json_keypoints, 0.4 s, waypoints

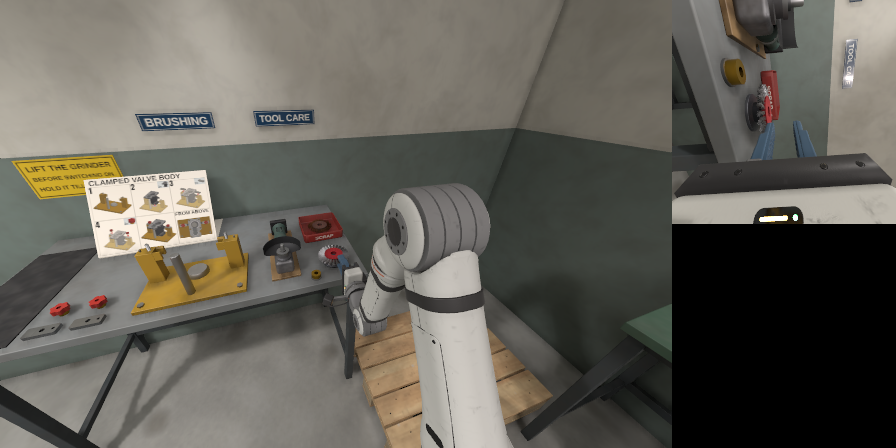R 582 225 870, 90 43 -1, 1 0 100, 26. Base. Camera 13 162 1367, 85 12 -52, 14 -99 0
{"arm": {"points": [473.9, 173.0, 871.1, 582.1, 224.5, 847.4, 582.4, 224.7, 893.2]}, "base": [0.0, 0.0, 0.000]}

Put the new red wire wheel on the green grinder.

{"arm": {"points": [491.2, 181.9, 836.6, 599.4, 233.2, 812.4, 599.8, 233.5, 858.2]}, "base": [-0.9, 0.0, 0.000]}
